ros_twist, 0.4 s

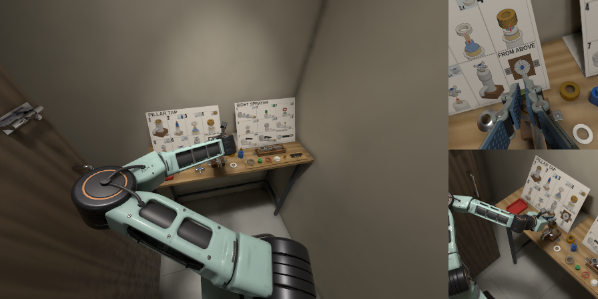R 625 33 163, 80 1 -60, 1 -100 -1, 8. Base. Camera 2 118 673, 73 -15 -67, -20 -98 0

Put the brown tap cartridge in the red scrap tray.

twist: {linear: {x: 0.000, y: 0.000, z: 0.016}, angular: {x: 0.00, y: 0.00, z: 0.00}}
gripper: {position: 0.000}
cmd_vel: {linear: {x: 0.000, y: 0.000}, angular: {z: 0.000}}
